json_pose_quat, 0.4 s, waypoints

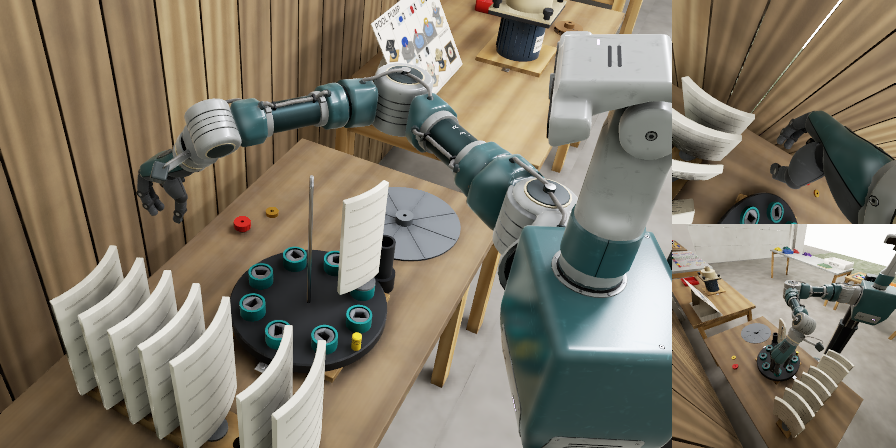R 621 -360 1041, 0 -1 -100, 87 -48 1, 31, tips 15 24 124, 23 69 125, 6 70 125, -10 40 66, -21 39 59. Base. Camera 337 551 1801, -1 -76 -64, -100 -3 4
{"arm": {"position": [0.621, -0.360, 1.041], "rotation": [0.004, 0.861, 0.508, 0.000], "gripper": 0.031, "thumb": [0.015, 0.024, 0.124], "index": [0.023, 0.069, 0.125], "middle": [0.006, 0.070, 0.125], "ring": [-0.010, 0.040, 0.066], "little": [-0.021, 0.039, 0.059]}, "base": [0.000, 0.000, 0.000]}

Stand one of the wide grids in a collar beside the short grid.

{"arm": {"position": [0.724, -0.272, 1.008], "rotation": [0.001, 0.836, 0.548, 0.003], "gripper": 0.030, "thumb": [0.016, 0.024, 0.124], "middle": [0.006, 0.069, 0.125]}}
